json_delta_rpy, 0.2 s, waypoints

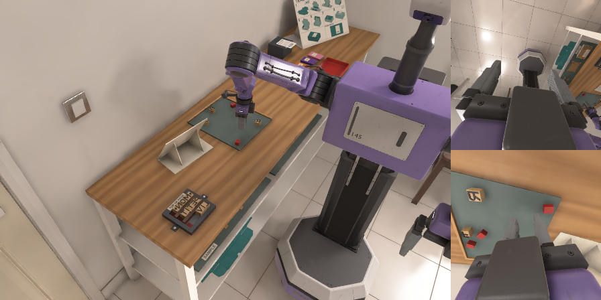R 53 -532 80, 1 0 -100, 94 34 1, 31. L 573 191 469, 0 0 -100, 0 -100 0, 94. Base. Camera 1018 36 1033, -58 -40 -71, -57 82 0

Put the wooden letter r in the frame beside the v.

{"right": {"position": {"x": -75.7, "y": 8.6, "z": -6.6}, "rotation": {"roll": -0.1, "pitch": 0.5, "yaw": -11.2}}, "left": {"position": {"x": 0.0, "y": 0.2, "z": 0.1}, "rotation": {"roll": 0.0, "pitch": -0.1, "yaw": 0.0}}}
